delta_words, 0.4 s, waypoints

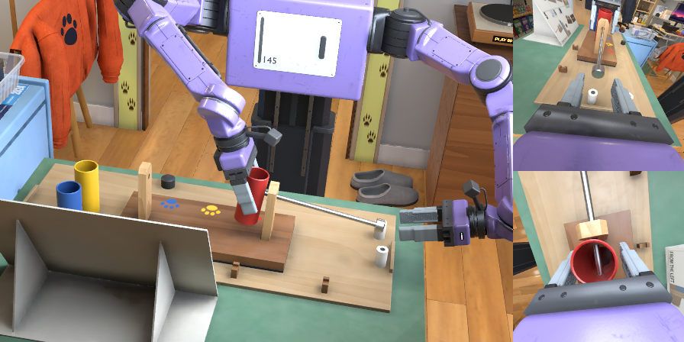R 58 943 1438, 36 93 -6, -18 1 -98, 74. L 364 955 1385, -96 25 16, 17 0 99, 50. Base. Camera 1066, 4 52 85, 100 -7 0

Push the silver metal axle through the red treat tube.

R right 0 L left 38 down 14 away 5 tipleft 1 B500500500
